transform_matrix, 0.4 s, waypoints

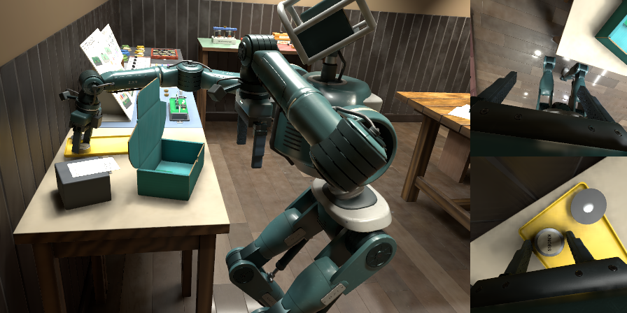R 684 -288 846, 23 -7 -97, -35 -94 -1, 62. L 283 180 1024, 0 0 -100, 0 -100 0, 110. Base. Camera 516 901 1360, -25 -87 -42, -97 24 7
right matrix: 0.909 -0.348 0.230 0.684 -0.340 -0.938 -0.073 -0.288 0.241 -0.012 -0.971 0.846; gripper: 0.062
left matrix: 1.000 0.000 0.000 0.283 0.000 -1.000 -0.001 0.180 0.000 0.001 -1.000 1.024; gripper: 0.110
base: 0.000 0.000 0.000

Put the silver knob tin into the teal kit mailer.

right matrix: 0.906 -0.356 0.229 0.684 -0.348 -0.935 -0.075 -0.287 0.241 -0.012 -0.971 0.846; gripper: 0.041
